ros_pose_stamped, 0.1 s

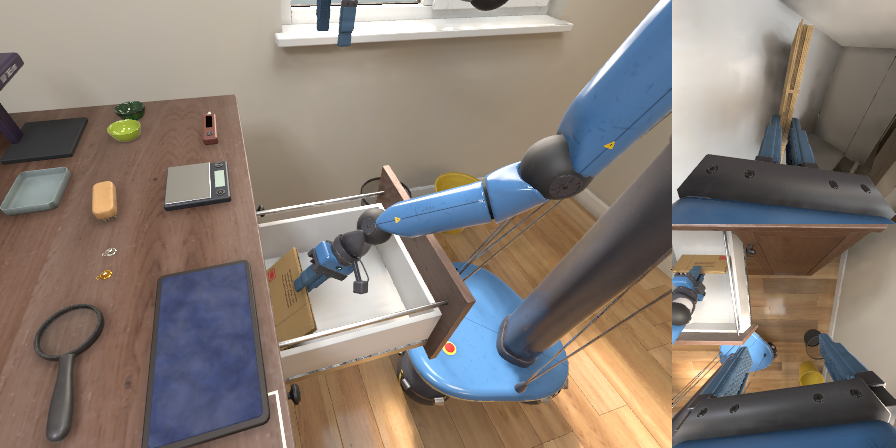R 635 55 1140, 4 5 -100, 83 -56 0, 94. L 490 425 730, 49 50 -72, 51 51 70, 13. Camera 253 755 1374, 30 -61 -73, -87 -48 4
right_pose: {position: {x: 0.6354, y: 0.0546, z: 1.1396}, orientation: {x: -0.881, y: -0.471, z: -0.028, w: 0.013}}
right_gripper: {position: 0.0940}
left_pose: {position: {x: 0.4904, y: 0.4246, z: 0.7302}, orientation: {x: 0.354, y: 0.856, z: 0.349, w: 0.143}}
left_gripper: {position: 0.0130}

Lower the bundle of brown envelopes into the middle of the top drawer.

right_pose: {position: {x: 0.6351, y: 0.0544, z: 1.1398}, orientation: {x: -0.881, y: -0.471, z: -0.028, w: 0.013}}
left_pose: {position: {x: 0.4918, y: 0.4264, z: 0.7227}, orientation: {x: 0.354, y: 0.854, z: 0.353, w: 0.143}}
left_gripper: {position: 0.0002}
